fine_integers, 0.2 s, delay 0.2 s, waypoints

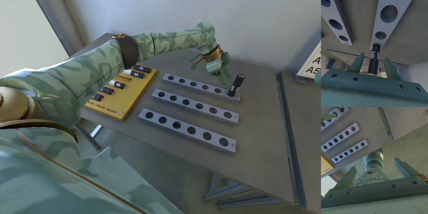R 400 -100 354, 0 0 -100, 0 -100 0, 110. L 662 95 91, 17 -66 -73, 97 25 0, 56. Base. Head 38 52. Camera 144 46 471, 49 38 -79, 61 -79 0
39957,-10034,35423,31411,3,-18,11000,66198,9456,9089,15259,19637,-5938,5606,0,0,0,6614,9064

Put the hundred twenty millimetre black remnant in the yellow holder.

39810,-9996,35445,31416,4,-13,11000,66577,8721,8604,15128,19535,-5898,5606,26,40,-11,6604,9060
